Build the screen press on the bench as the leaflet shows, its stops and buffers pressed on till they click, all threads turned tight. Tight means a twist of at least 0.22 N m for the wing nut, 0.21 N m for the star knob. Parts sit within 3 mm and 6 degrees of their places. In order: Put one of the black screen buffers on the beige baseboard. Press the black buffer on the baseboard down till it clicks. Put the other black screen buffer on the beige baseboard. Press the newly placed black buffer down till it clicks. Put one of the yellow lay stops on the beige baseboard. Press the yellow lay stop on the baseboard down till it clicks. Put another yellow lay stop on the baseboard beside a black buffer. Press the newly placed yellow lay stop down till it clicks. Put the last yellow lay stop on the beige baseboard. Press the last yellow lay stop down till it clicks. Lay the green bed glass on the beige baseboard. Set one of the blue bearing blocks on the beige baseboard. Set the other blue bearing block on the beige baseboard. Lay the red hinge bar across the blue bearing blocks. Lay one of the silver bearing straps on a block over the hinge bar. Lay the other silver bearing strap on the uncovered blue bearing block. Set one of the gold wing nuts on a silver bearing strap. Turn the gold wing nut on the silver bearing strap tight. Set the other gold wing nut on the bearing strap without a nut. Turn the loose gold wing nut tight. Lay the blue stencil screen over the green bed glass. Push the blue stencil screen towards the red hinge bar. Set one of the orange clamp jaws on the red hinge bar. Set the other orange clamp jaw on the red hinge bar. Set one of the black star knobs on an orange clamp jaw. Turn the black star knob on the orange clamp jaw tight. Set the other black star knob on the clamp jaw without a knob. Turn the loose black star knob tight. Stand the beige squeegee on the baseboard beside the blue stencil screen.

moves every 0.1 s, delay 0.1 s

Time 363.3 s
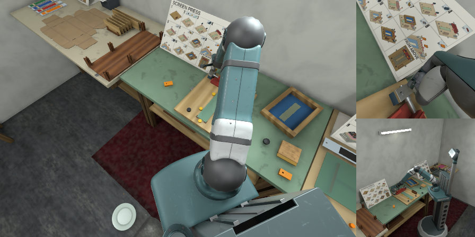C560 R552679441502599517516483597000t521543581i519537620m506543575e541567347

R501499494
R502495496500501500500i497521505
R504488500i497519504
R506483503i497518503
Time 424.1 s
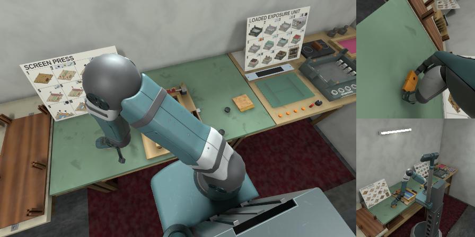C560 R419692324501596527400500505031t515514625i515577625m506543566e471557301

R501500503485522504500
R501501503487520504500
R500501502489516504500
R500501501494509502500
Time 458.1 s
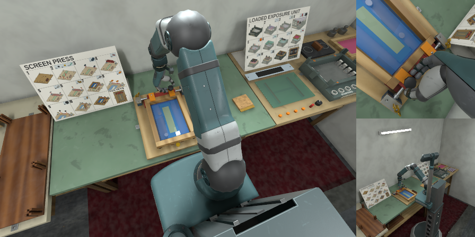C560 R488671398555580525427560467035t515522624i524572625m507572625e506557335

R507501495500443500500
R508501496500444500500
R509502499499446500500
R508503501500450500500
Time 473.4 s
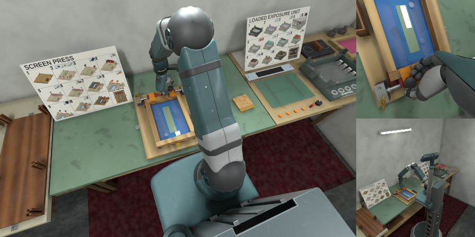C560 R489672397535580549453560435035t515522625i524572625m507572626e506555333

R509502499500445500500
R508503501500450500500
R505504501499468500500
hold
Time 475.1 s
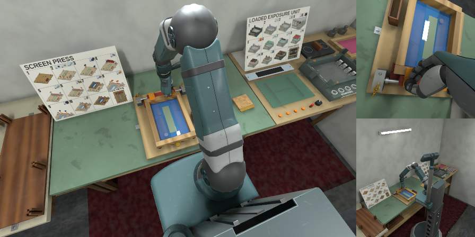C560 R490673397519580557475560424013t515534623i524561625m506563625e508554332

R495501507500556500500t502507498i499495498m500492497
R496502509500558500500t501501500i499497499m500494498
R498502510500559500500
R500502510501559500500
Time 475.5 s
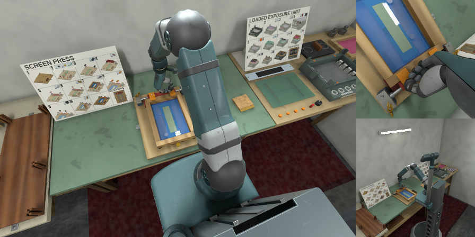C560 R488673398554580526428560465012t515535623i524560625m507564626e505558336

R503502510501560500500t501500500i499498500
R505502510501561500500
R507502509500561500500i499497499
R508502507500561500500t499500500
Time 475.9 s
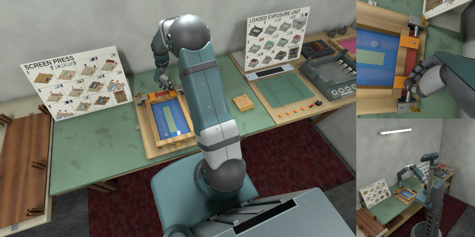C560 R488673400556580476427560531013t516534623i524561626m507564626e507563340

R510502505500562500500
R511501503500562500500
R512501501500561500500
R511502498500560500500t500501500
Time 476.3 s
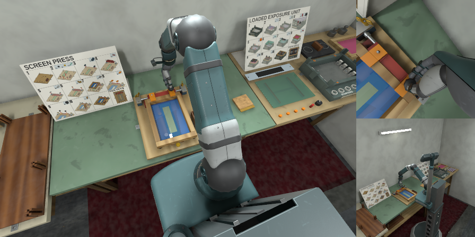C560 R489673401517580442477560576013t515534623i524561625m507564626e511563341

R510501496500560500500
R509501494500560500500i500498500
R508502492500559500500
R505502490500558500500m499494497
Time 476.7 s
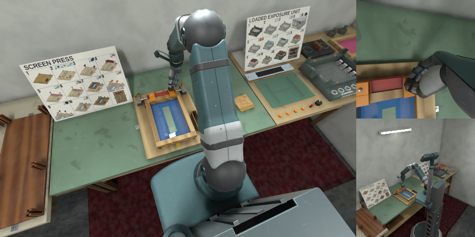C560 R491673401468580449543560567013t515534623i524561625m507564626e515559339

R503502489499556500500i499498499
R501502490499555500500
R499502490499555500500
R497502490500554500500
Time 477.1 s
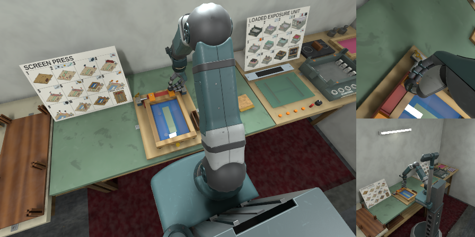C560 R492673400441580489578560516013t515534623i524561625m506564625e516554335

R496502491499553500500
R494502492499553500500
R492502493499552500500
R493502495500549500500
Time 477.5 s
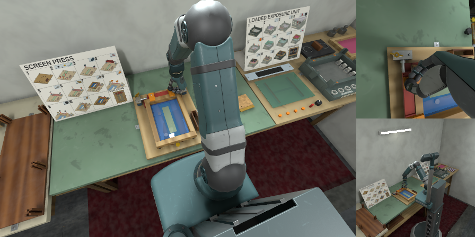C560 R492673398449580533567560457013t516535623i524562625m506564625e514551332

R494502498500532500500
hold
hold
hold
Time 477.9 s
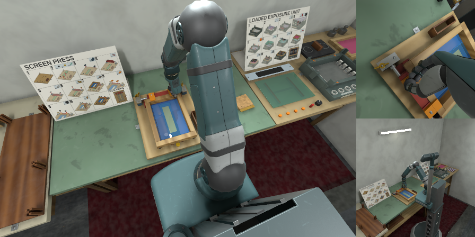C560 R492673398470580552540560431013t516534623i524561625m506563625e512551331

R499499501500495500500i500499500m500498499
R501496501500487500500t500501500i500501500m500501500
R503497503500472500500t500498500i500502500m500503500
R505499505500457500500t500495500i500503499m500505500
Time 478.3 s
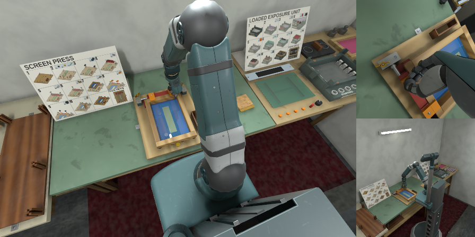C560 R492673397465580549546560435013t516535623i524563626m506563625e512550330

R505501508500449500500t500490500i500508499m500508500
R504501508500447500500t500490501i499509500
R502501508500446500500i500506500m500504500
R500501508500446500500
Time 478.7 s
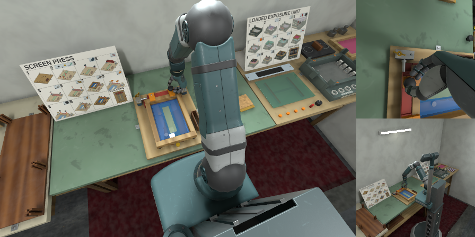C560 R493672399442580517577560478029t516526624i524570625m506571625e515552332

R499501509500445500500t499498500
R497501509500444500500
R495501508500443500500
R493501507500442500500t500499500
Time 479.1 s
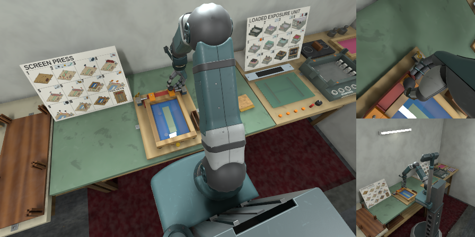C560 R492672401447580470570560539034t515523624i524572625m506572625e516556336

R492501505501440500500
R491501503501440500500
R490501501500439500500
R491501500500441500500
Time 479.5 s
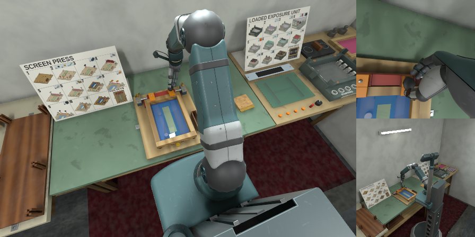C560 R491672402487580441517560578035t515522624i524572625m506572625e514561340

R492501499500451500500
R495501497500462500500
R496501496500467500500
R496501497500467500500
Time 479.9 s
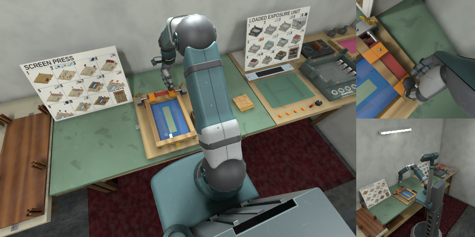C560 R489672401529580447461560570035t515522624i524572625m506572625e510563341

R495501495500457500500
R495501492500446500500
R497501490500440500500
R499501490500439500500
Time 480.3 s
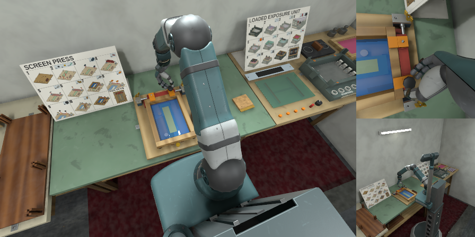C560 R488672400554580474428560534035t515522624i524572625m506572625e507562339

R501501490500439500500
R502501491500440500500
R504501492499442500500
R506501493499443500500
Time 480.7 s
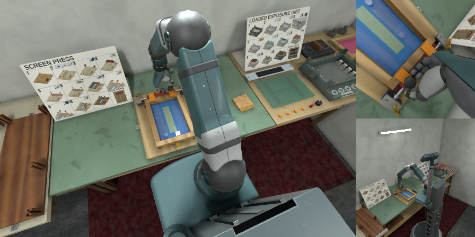C560 R488672398554580526427560467035t515522624i524572625m506572625e505557335

R508501494500444500500
R509501496500444500500
R509502499500445500500
R507503502499450500500
